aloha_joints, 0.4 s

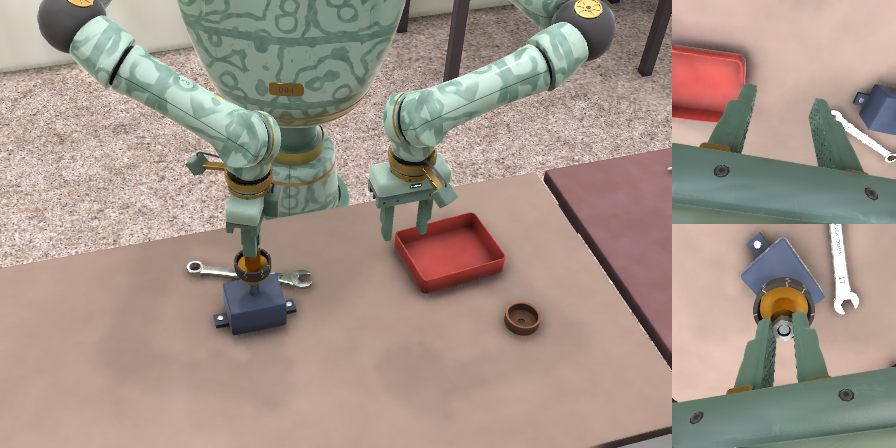R joints 90 12 -113 86 -113 78 -31, 446 -32 170, 0 0 -100, -99 12 0, 16. L joints 82 45 -96 107 -131 95 -126, 430 201 204, 1 0 -100, 32 -95 0, 46. Torso joints 441. Base. Camera 1446 101 1192, -72 0 -70, -4 100 3
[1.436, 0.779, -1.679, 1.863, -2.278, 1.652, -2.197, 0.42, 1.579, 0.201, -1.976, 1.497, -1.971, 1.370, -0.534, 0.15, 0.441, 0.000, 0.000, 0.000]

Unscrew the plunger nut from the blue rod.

[1.435, 0.778, -1.679, 1.862, -2.278, 1.652, -2.197, 0.42, 1.636, 0.179, -2.053, 1.503, -1.882, 1.292, -1.404, 0.00, 0.441, 0.000, 0.000, 0.000]
